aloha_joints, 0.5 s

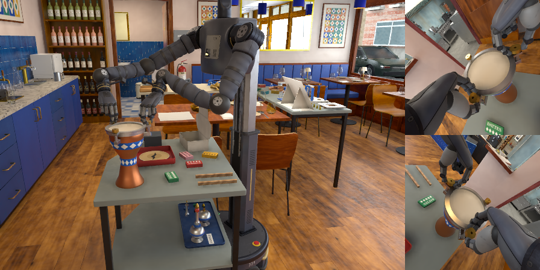R joints 59 19 -56 52 87 -72 -68, 624 -94 296, 0 0 -100, 5 100 0, 20, tips 15 29 124, 23 64 125, 6 64 125, -10 43 56, -22 42 51. L joints 30 7 -54 102 -9 -107 76, 494 27 298, 1 -1 -100, -88 -47 -1, 23, tips 15 -28 125, 24 -66 125, 6 -67 126, -10 -40 66, -22 -39 59. Torso joints 929. Base. Camera 1029 1344 666, -51 -81 -30, -85 53 0
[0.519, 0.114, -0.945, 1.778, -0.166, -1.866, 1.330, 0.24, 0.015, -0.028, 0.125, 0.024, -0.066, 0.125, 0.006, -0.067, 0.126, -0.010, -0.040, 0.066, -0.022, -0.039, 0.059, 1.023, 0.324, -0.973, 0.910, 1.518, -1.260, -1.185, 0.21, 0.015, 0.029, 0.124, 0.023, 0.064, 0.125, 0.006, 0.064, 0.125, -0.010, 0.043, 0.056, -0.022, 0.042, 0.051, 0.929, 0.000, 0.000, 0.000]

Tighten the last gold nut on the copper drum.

[0.587, 0.409, -0.983, 1.906, 0.311, -1.363, 0.711, 0.05, 0.016, -0.048, 0.119, 0.023, -0.056, 0.122, 0.006, -0.058, 0.121, -0.010, -0.040, 0.061, -0.021, -0.040, 0.055, 1.023, 0.323, -0.973, 0.906, 1.519, -1.260, -1.188, 0.06, 0.015, 0.037, 0.122, 0.023, 0.059, 0.124, 0.007, 0.060, 0.124, -0.011, 0.044, 0.056, -0.022, 0.042, 0.051, 0.929, 0.000, 0.000, 0.000]
